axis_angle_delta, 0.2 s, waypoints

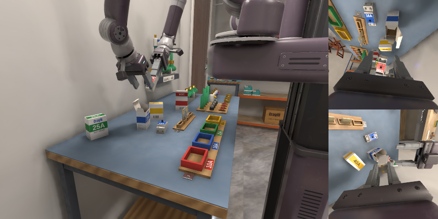R 401 -64 1056, -1 68 -74, -10 73 67, 24. L 396 41 1032, -3 -64 -76, 100 1 -5, 56. Base. Camera 56 610 1121, 39 -88 -28, -91 -41 0

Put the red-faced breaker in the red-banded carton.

right position: -0.8 -3.9 0.4; rotation: -0.37 -0.56 0.74 19.6; gripper: 1.9
left position: -2.1 -0.6 -1.8; rotation: 0.96 0.23 0.13 13.3
base: 0.0 0.0 0.0
